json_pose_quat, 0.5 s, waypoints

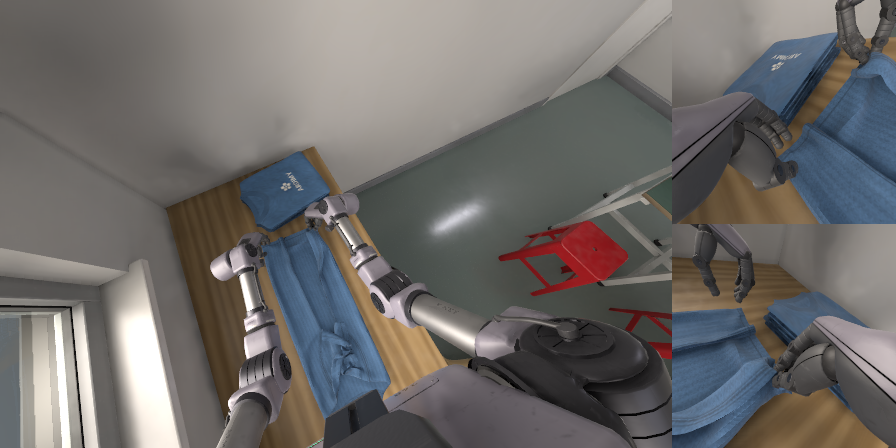R 536 -78 88, -16 21 -96, 81 58 -1, 0, tips 15 39 125, 21 54 126, 5 53 127, -11 47 121, -28 49 109. L 538 126 80, -8 -15 -99, -91 41 1, 28, tips 14 -26 123, 22 -70 127, 5 -66 126, -12 -65 123, -32 -65 111. Base. Camera 210 -24 936, 33 -16 -93, -43 -90 0
{"right": {"position": [0.536, -0.078, 0.088], "rotation": [0.123, -0.452, -0.882, -0.058], "gripper": 0.000, "thumb": [0.015, 0.039, 0.125], "index": [0.021, 0.054, 0.126], "middle": [0.005, 0.053, 0.127], "ring": [-0.011, 0.047, 0.121], "little": [-0.028, 0.049, 0.109]}, "left": {"position": [0.538, 0.126, 0.080], "rotation": [0.072, 0.543, -0.836, 0.041], "gripper": 0.028, "thumb": [0.014, -0.026, 0.123], "index": [0.022, -0.070, 0.127], "middle": [0.005, -0.066, 0.126], "ring": [-0.012, -0.065, 0.123], "little": [-0.032, -0.065, 0.111]}, "base": [0.000, 0.000, 0.000]}

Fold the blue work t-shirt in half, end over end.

{"right": {"position": [0.536, -0.079, 0.088], "rotation": [0.120, -0.451, -0.882, -0.058], "thumb": [0.020, 0.080, 0.103], "index": [0.019, 0.033, 0.116], "middle": [0.005, 0.037, 0.119], "ring": [-0.010, 0.047, 0.121], "little": [-0.029, 0.049, 0.109]}, "left": {"position": [0.543, 0.124, 0.055], "rotation": [0.046, 0.519, -0.853, 0.026], "gripper": 0.046, "thumb": [0.014, -0.016, 0.123], "index": [0.023, -0.077, 0.126], "middle": [0.005, -0.077, 0.125], "ring": [-0.013, -0.077, 0.122], "little": [-0.035, -0.077, 0.109]}, "base": [0.000, 0.000, -0.001]}
